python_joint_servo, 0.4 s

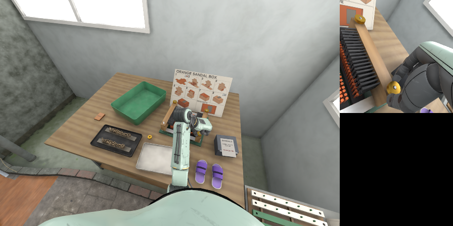R joints -23 16 110 -38 -106 52, 596 96 117, 3 -3 -100, 69 -72 4, 14, tips 17 34 148, 22 79 150, 8 54 76, -13 52 67. Torso joints 635. Base. Head 28 48. Camera 100 37 813, 59 31 -74, 47 -88 0
arm.servo_j([-0.407, 0.282, 1.926, -0.666, -1.857, 0.908])
arm.gripper.move(0.014)
arm.move_thumb(0.017, 0.034, 0.148)
arm.move_index(0.022, 0.079, 0.150)
arm.move_middle(0.008, 0.054, 0.076)
arm.move_ring(-0.013, 0.052, 0.067)
torso.move(0.635)
base.move(0.000, 0.000, 0.000)
head.move(0.488, 0.837)

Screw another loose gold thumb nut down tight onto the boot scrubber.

arm.servo_j([-0.406, 0.279, 1.930, -0.660, -1.852, 0.898])
arm.gripper.move(0.023)
arm.move_thumb(0.019, 0.028, 0.148)
arm.move_index(0.020, 0.085, 0.150)
arm.move_middle(0.008, 0.054, 0.085)
arm.move_ring(-0.013, 0.048, 0.078)
base.move(0.000, 0.000, -0.001)
